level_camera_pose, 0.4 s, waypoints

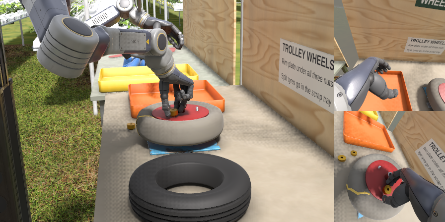R 6 345 1149, -1 100 0, 58 0 81, 36, tips 15 21 125, 23 73 126, 6 72 126, -10 40 66, -22 39 60. L 7 218 1562, 30 73 -61, -92 6 -38, 63, tips 15 -8 124, 21 -86 125, 4 -86 125, -12 -87 122, -28 -89 109. Base. Camera 457, -1 29 96, 100 3 0
R502586537499600500558500581036t500500500i500500500m500500500r500500500l500500500 L502555640530573439408506462063t500500500i500500500m500500500r500500500l500500500 B500500500

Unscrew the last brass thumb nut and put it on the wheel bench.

R501587537500600500596500528019t500508500i500489500m500490500 L501554640530573439408507462064
